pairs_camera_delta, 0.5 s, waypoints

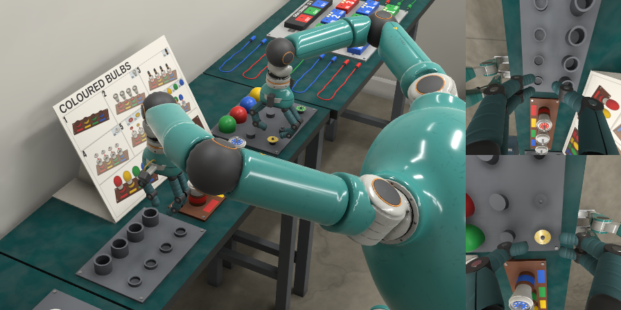R 107 -58 2029, -4 82 56, 89 29 -36, 42, tips 0 -30 129, 12 29 130, -12 29 130. L -147 104 1659, -1 82 57, -88 -28 38, 26, tips 0 22 146, 12 -21 147, -12 -21 146. Base. Camera 1143, 2 -82 -57

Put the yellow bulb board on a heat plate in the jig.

R: position x=+0 y=+5 z=+3 rotation rx=+0.1 ry=-0.3 rz=-0.7 grip=-2 thumb thumb_x=+0 thumb_y=+3 thumb_z=+0 index index_x=+0 index_y=-2 index_z=+0 middle middle_x=+0 middle_y=-2 middle_z=+0 | L: position x=+0 y=+0 z=+0 rotation rx=-0.8 ry=+0.2 rz=-0.3 grip=+1 thumb thumb_x=+0 thumb_y=+0 thumb_z=+0 index index_x=+0 index_y=-1 index_z=+0 middle middle_x=+0 middle_y=+0 middle_z=+0 | base forward=+0 left=+0 turn_left=+0.0
